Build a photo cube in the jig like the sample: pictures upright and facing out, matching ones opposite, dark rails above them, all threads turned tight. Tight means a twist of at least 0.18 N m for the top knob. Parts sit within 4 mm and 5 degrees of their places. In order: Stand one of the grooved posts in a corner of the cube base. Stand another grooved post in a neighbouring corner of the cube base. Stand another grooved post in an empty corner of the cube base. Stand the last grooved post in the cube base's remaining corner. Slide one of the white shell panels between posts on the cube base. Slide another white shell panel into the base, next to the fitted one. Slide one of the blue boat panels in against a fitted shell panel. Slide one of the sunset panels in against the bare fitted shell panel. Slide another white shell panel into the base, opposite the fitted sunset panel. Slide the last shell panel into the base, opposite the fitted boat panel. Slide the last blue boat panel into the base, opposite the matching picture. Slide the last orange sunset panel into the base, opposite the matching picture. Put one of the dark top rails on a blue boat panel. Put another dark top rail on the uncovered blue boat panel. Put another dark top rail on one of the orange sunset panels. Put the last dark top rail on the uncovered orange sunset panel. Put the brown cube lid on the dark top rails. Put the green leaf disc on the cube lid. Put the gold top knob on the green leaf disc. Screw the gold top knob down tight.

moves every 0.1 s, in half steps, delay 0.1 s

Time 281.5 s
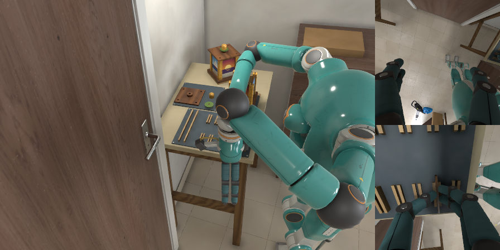C541 R541769528507600498595493470002t500490645i512509647m488510647e565695597 L518670396500600500507500600126t500575645i512426647m488426647e569645354

Rt500502499i500498499m500499499
Rt500506498i500495498m500497498
R502500502t500507498i500494498m500496498
R504500513
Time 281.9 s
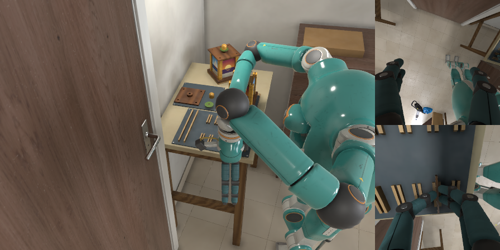C541 R541769528507600498595493470001t500491645i512509646m488509646e565695597 L518670396500600500507500600126t500575645i512426647m488426647e569645354

R508500524m500495498
R510500532i500495498
R510500532
R508500532
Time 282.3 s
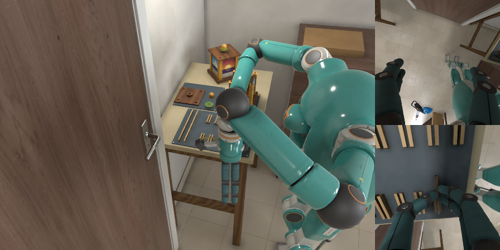C541 R542769534507600498595493470000t500491645i512509646m488509646e568693601 L518670396500600500507500600126t500575645i512426647m488426647e569645354

R509500528
R505500517
hold
hold
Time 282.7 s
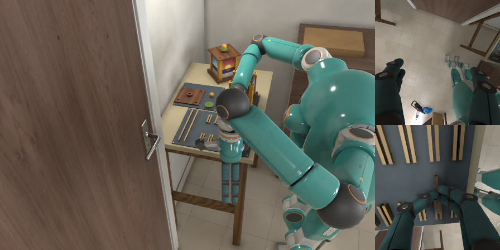C541 R544769538507600498595493470000t500491645i512509646m488509646e573691604 L518670396500600500507500600126t500575645i512426647m488426647e569645354

hold
Rt500502499i500498499m500498499
R500502500t500501500i500499500m500499500
Rt500498500i500502500m500502500
Rt500497500i500503500m500503500
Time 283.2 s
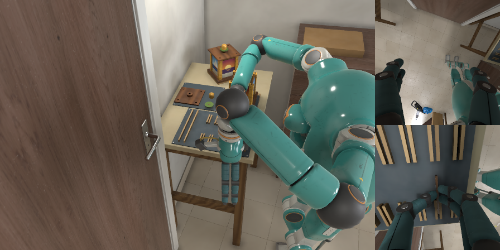C541 R544769538507600498595493470001t500491645i512509646m488509646e573691604 L518670396500600500507500600126t500575645i512426647m488426647e569645354

Rt500496500i500504500m500504500
hold
Rt500497500
Ri500502500m500502500
hold
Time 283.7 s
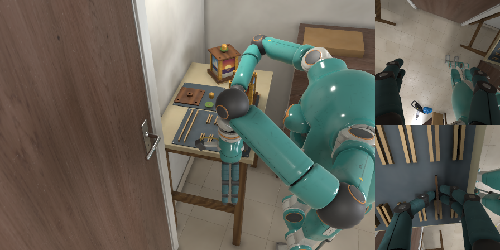C541 R544769538507600498595493470010t500486645i512513646m488513647e573691604 L518670396500600500507500600126t500575645i512426647m488426647e569645354

R500502500t500499500
R500504500
R500506500
hold
hold
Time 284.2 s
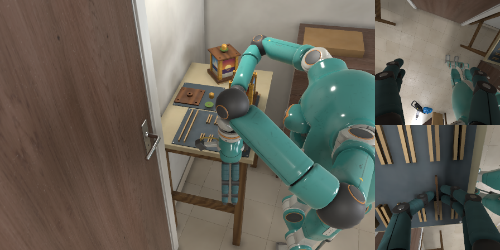C541 R544770538507600498595493470012t500485645i512514646m488514647e573692604 L518670396500600500507500600126t500575645i512426647m488426647e569645354

Rt500503500i500496500m500496500
Rm500495500
Rt500504500i500496500
Rt500504500i500495500m500495500
Rm500495500
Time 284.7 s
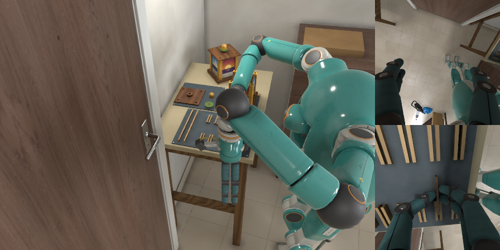C541 R544770538507600498595493470005t500488645i512510646m488510647e573692604 L518670396500600500507500600126t500575645i512426647m488426647e569645354

Rt500504500i500495500m500495500
Rt500499500i500499500m500499500
R500502500t500503499i500498499m500497499
Rt500506497i500496498m500495497
